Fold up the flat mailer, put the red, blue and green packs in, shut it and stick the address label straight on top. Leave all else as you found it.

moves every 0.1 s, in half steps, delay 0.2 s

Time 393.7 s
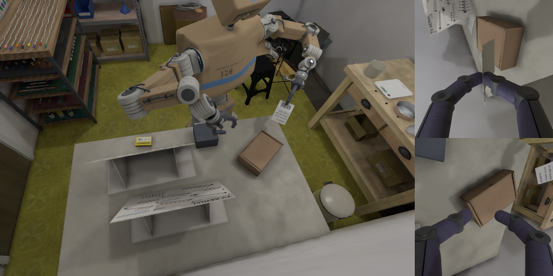C559 R529681372551584519578445531029t500477646i500522647e440637368 L609695425455542422525591534000t500505645i500494646e652665537

R536532471527532516500 L443496407513510491500
R538534471529534518500 L441496403513510491500
R538534473529536518500e562496483 L443496405513510491500
R538532473527536516500e559490489 L443494407513508493500
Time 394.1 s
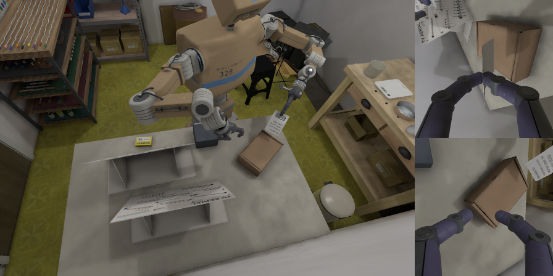C559 R536688366546585524588452502029t500477646i500523647e450636363 L599695406451551429532586539000t500505645i500494646e653668511

R540532471527534516500 L441496407513508493500
R538532473527534516500 L448498418511508493500
R540534473527534518500 L456496426509508493500
R540534473527534518500 L468496447504506494500
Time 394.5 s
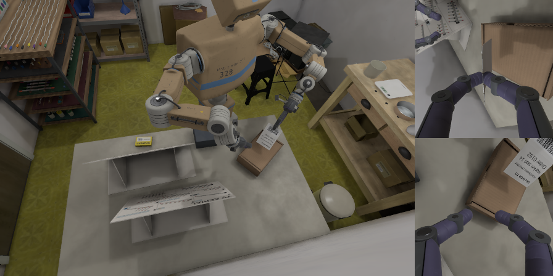C559 R546697359541585533589470466029t500477646i500523647e467636359 L585696383449561439541579545000t500505645i500494646e641660476

R540532473525534518500e580504500 L482496471502502496500
R536528477523532516500e578504506 L495496490
R530522480519526514500 Le496492496
R521516486513520509500
